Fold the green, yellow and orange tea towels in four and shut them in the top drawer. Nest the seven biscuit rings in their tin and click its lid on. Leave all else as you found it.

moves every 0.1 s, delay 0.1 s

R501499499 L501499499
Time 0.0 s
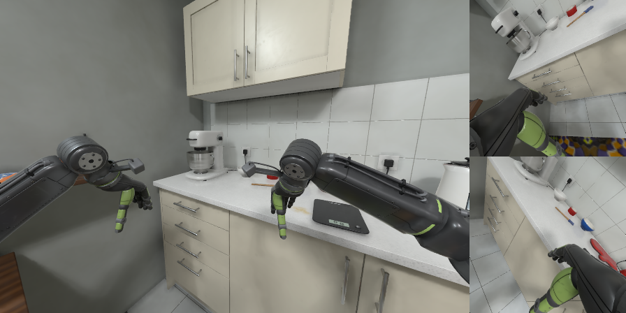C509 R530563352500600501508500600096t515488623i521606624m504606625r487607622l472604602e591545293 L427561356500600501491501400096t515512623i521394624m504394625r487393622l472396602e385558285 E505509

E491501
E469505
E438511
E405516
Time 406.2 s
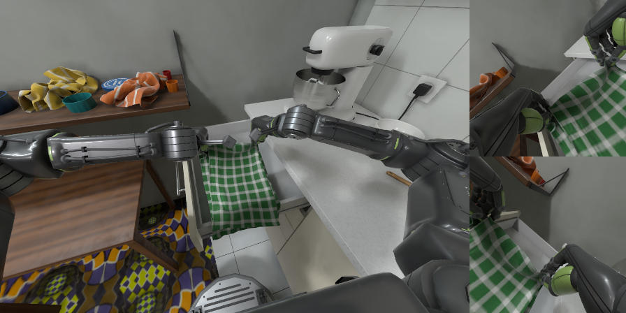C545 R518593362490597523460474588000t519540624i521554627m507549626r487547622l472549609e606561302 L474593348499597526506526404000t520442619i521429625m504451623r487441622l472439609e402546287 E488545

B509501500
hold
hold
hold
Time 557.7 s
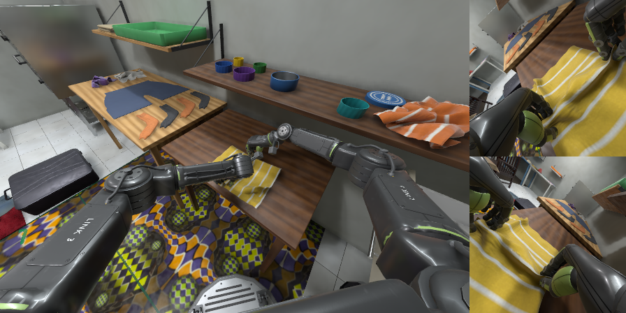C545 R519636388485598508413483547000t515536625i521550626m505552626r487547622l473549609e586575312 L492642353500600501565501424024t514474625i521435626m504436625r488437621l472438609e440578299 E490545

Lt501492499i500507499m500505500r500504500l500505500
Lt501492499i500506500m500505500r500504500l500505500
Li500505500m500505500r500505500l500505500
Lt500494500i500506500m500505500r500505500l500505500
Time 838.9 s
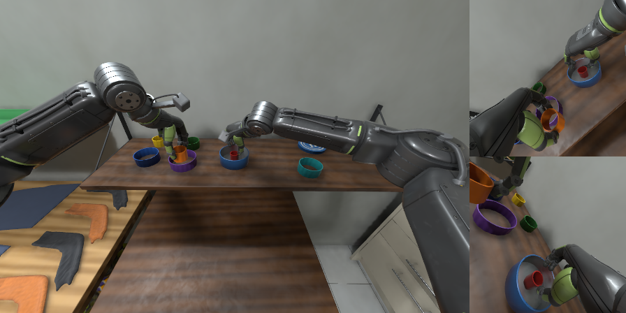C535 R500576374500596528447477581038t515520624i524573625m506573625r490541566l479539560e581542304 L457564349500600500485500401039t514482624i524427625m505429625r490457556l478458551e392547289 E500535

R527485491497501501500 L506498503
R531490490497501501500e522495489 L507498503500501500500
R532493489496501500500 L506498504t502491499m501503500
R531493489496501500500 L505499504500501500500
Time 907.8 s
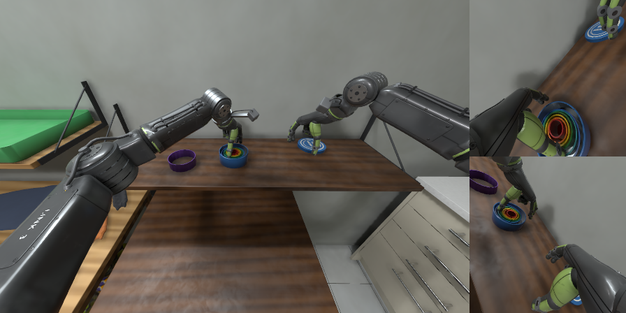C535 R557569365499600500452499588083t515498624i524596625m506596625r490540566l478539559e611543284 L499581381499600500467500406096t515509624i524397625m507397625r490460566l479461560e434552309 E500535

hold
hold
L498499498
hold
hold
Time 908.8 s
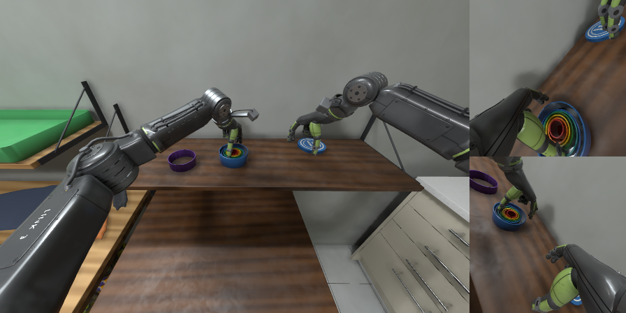C535 R557569365499600500452499588083t515498624i524596625m506596625r490540566l478539559e611543284 L499581381499600500467499406096t515509623i524397625m507397625r490460566l479461560e434552309 E500535

Lt500499501
L499499500t500500501
L499499500
hold
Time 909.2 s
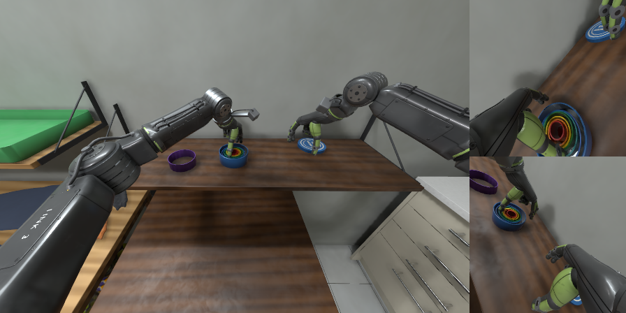C535 R557569365499600500452499588083t515498624i524596625m506596625r490540566l478539559e611543284 L500581382499600500467500406096t515509624i524397625m507397625r490460566l479461560e435552310 E500535

hold
Lt500498500
hold
hold
L499500499
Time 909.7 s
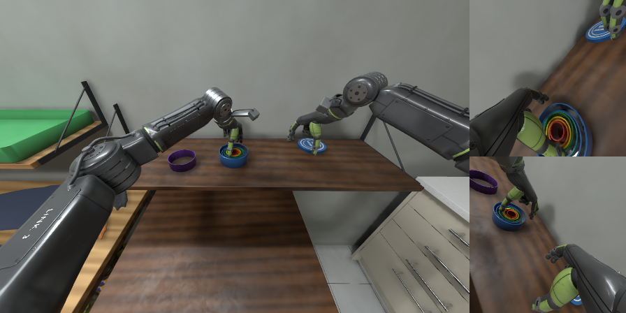C535 R557569365499600500452499588083t515498624i524596625m506596625r490540566l478539559e611543284 L500581382499600500467500406096t515509623i524397625m507397625r490460566l479461560e435552310 E500535

L500500500t500498500
Lt500497500
L500499501t500495501
hold
hold
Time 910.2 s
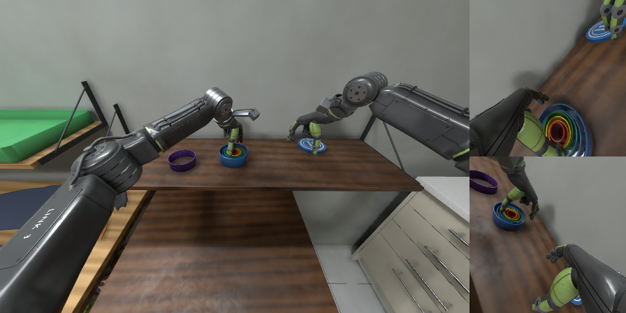C535 R557569365499600500452499588083t515498624i524596625m506596625r490540566l478539559e611543284 L500581383499600500467499406096t515508623i524397625m507397625r490460566l479461560e436552310 E500535

L499500500
Lt501497501
hold
hold
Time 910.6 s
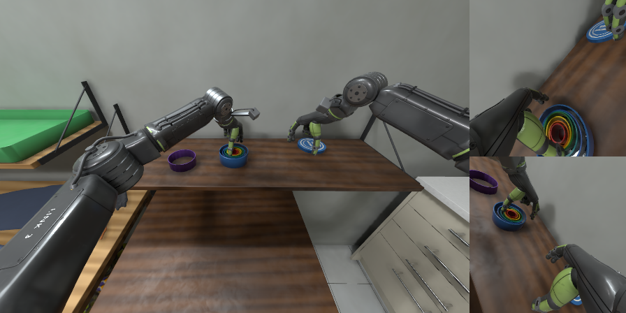C535 R557569365499600500452499588083t515498624i524596625m506596625r490540566l478539559e611543285 L500581383499600500467499406095t515507624i524397625m507397625r490460566l479461560e437551310 E500535

L499494499
L499487498
L496479497t500501500
L491476496500499499500t500503500
L481481493500498499500t499504500
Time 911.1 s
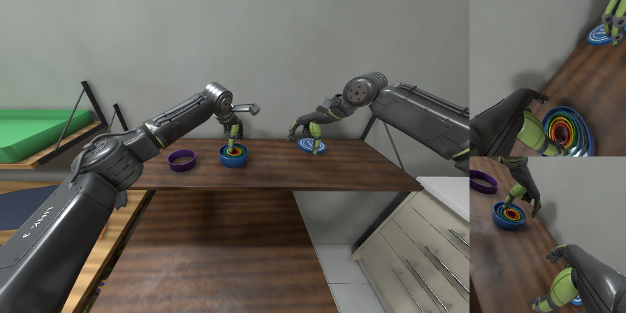C535 R557569365499600500452500588083t515498624i524596625m506596625r490540566l478539559e611543284 L500576383499600500467499406093t516505624i524397625m507397625r490460566l479461560e437549309 E500535

L473490489500497500500
L467495488500496500500t500501500
L468496488500497500500
L468497488500497500500e470500491
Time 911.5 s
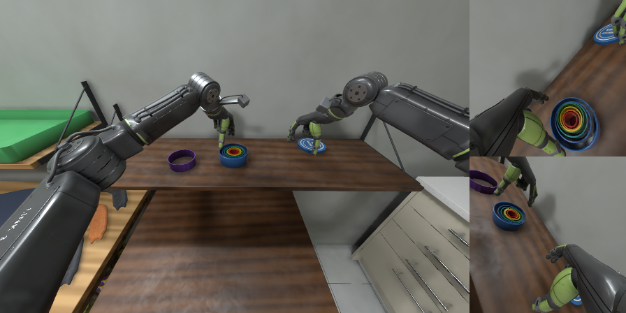C535 R557569365499600500452499588083t515498624i524596625m506596625r490540566l478539559e611543284 L490571379500600500471500404096t515509624i524397625m507397625r490460566l479461560e427548308 E500535

L469497488500497499500
L469498489500497499500
L468499490500497500500
L467502490500497500500
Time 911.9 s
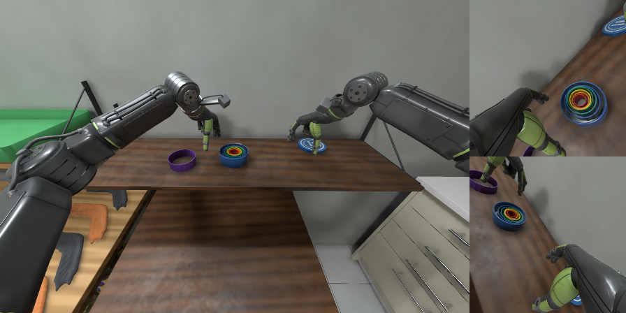C535 R557569365499600500452499588083t515498624i524596625m506596625r490540566l478539559e611543284 L477570375501600501476501403096t515509624i524397625m507397625r490460566l479461560e415549304 E500535

L468503491499497500500
L468504492499497500500
L469505492500497500500
L471506492500497500500
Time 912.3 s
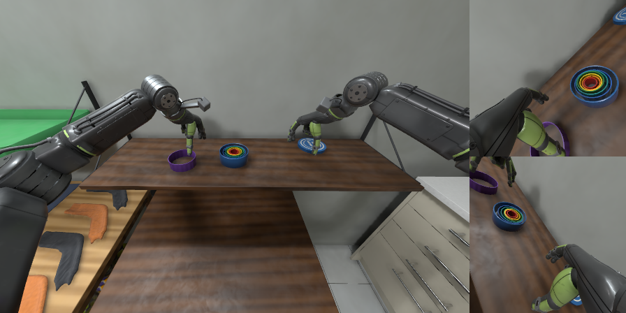C535 R557569365499600500452499588083t515498624i524596625m506596625r490540566l478539559e611543284 L463572372501600500480500402096t515509624i524397625m507397625r490460566l479461560e404551299 E500535

L474505493500497500500
L479503494
L485502496500499501500
L492500497
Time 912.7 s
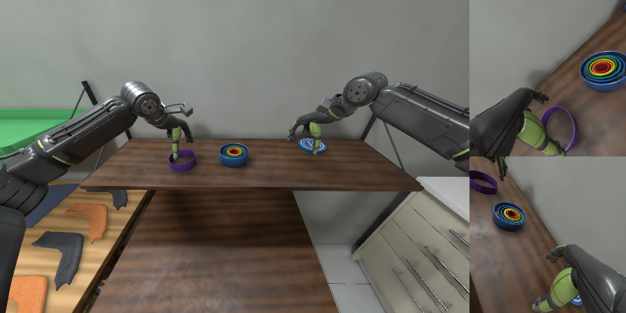C535 R557569365499600500452500588083t515498624i524596625m506596625r490540566l478539559e611543284 L453574369501600501484501401096t515509624i524397625m507397625r490460566l479461560e396554294 E500535

L498499498500499500500
hold
hold
hold
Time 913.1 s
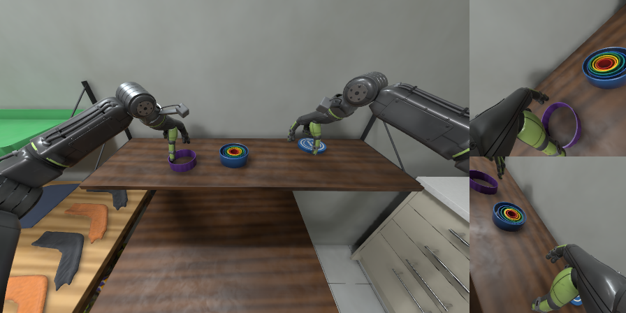C535 R557569365499600500452500588083t515498624i524596625m506596625r490540566l478539559e611543284 L450575369501600501485501401096t515509624i524397625m507397625r490460566l479461560e395554293 E500535

hold
L500499499
L501499499
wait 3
Lt500501500i500498500
Lt500507497i499491496m499495498r499500506l500500501
Lt500516492i498479489m499486493r498493527l500500515
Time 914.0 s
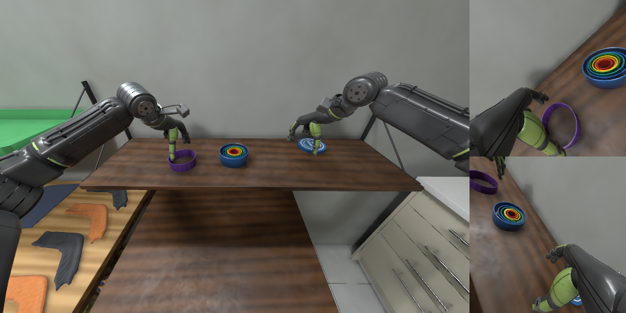C535 R557569365500600500452500588083t515498624i524596625m506596625r490540566l478539559e611543284 L451575369501600501485501401096t515510624i524396625m507397625r490460566l479461560e395554293 E500535

Lt502521487i498477484m498482489r495457547l497480540
Lt500519486i498482486m498482488r498420534l492438538
Lt503512490i499491491r499421508l490417507
Lt500505495i500496495m499491494l491437483
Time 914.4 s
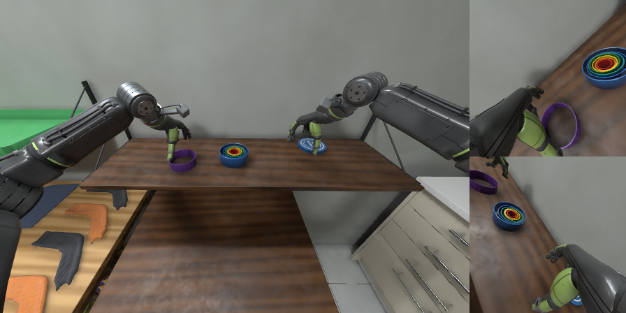C535 R557569365500600500452500588083t515498624i524596625m506596625r490540566l478539559e611543284 L451575369501600500485501401096t516531611i522375612m505378615r488419615l475439602e395554293 E500535

Lt498502498i500498498m500495496r501482491l499476484
Lt498500499r500494497l501493492
Lt499493507i500512510m500512510r500510509l504505505
L500501499t500488510m500512510
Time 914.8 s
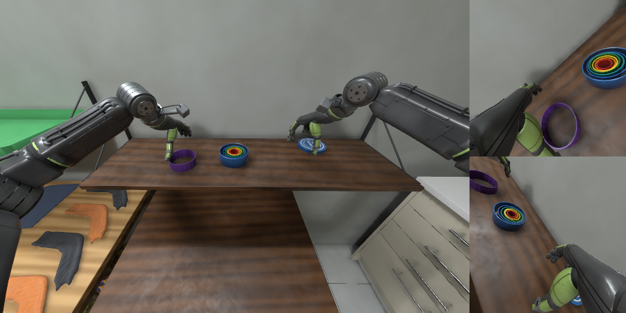C535 R557569365500600500452500588083t515498624i524596625m506596625r490540566l478539559e611543284 L451575369501600501485501401096t515536606i521370607m504370608r488370605l470378588e395554293 E500535

L500504499i500509507m500511508r500511508e500499500
L500507499t500493505i500502501m500501500l500505504
L500508500500501500500t500502498i500503501m500501500
L500509500t500505496m500502501l500502502
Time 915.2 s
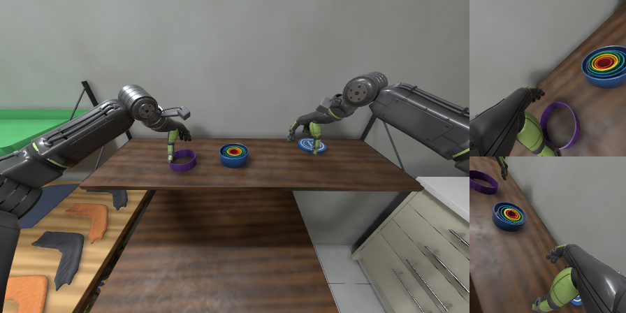C535 R557569365500600500452500588083t515498624i524596625m506596625r490540566l478539559e611543284 L451576369500600500485501401096t515525616i521382617m504382618r488382615l472383592e395554293 E500535

L501509500t500501499
L501509499500500501500t500497502
L500509499t500497502
L500508499t500497501
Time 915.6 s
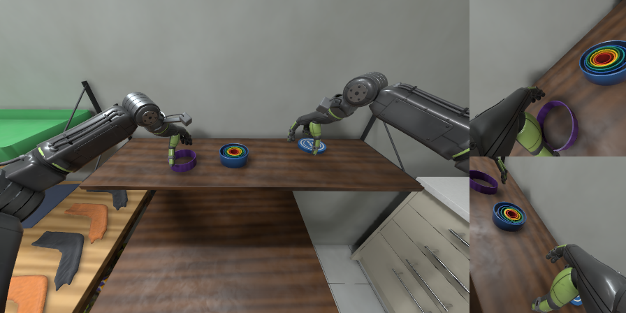C535 R557569365500600500452500588083t515498624i524596625m506596625r490540566l478539559e611543284 L451581369500600500484500401096t515526615i521384618m504384619r488383615l472386595e395556293 E500535

L499506498t500498501i500499500
L499504498t500496502i500501501m500502501
L500503499t500499501i500500501m500500501
L500501499t500497501i500501500m500500501
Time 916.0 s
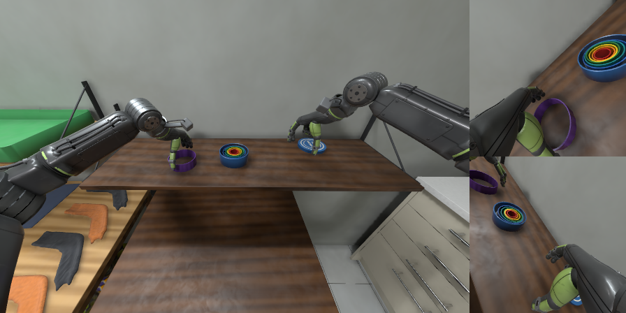C535 R557569365500600500452500588083t515498624i524596625m506596625r490540566l478539559e611543284 L451584369499600500484500401096t515522617i521384618m504384619r488383615l472386595e394558292 E500535

Lt500501500i500499500m500499500
hold
hold
L500500498t500495502i500507504m500506503r500504503l500505504
Li500508504
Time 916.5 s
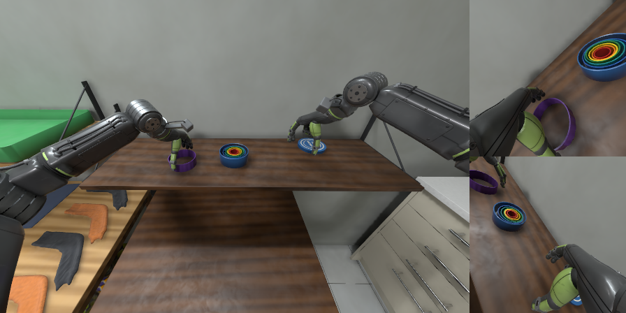C535 R557569365500600500452500588083t515498624i524596625m506596625r490540566l478539559e611543284 L451585369499600500484500401096t515522618i521383618m504384620r488383615l472386595e394558292 E500535

L500500499t500496502i500508504m500505503r500505503l500505503
Li500506503m500504503r500505503l500508505
Lm500505502r500505503l500506504
Lt500497502i500504502m500505501r500505503l500503502
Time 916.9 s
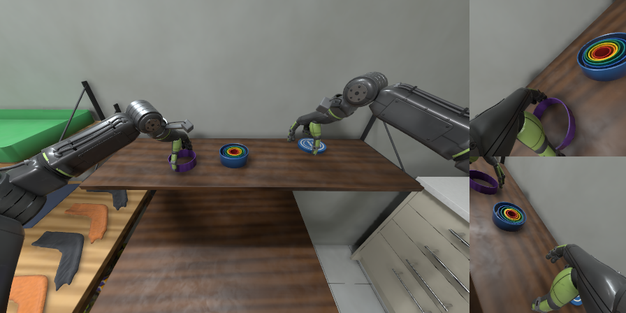C535 R557569365500600500452500588083t515498624i524596625m506596625r490540566l478539559e611543284 L451585369500600500484500401096t515517620i521392623m504390624r488388619l472394601e394558292 E500535

Lt500496502i500503501m500505500r500505501l500501501
Lt500496502i500503501m500506500r500506501l500504502
Lt500495502i500505501m500506501r500505500l500505502
Li500506501m500506501r499505500l500503501
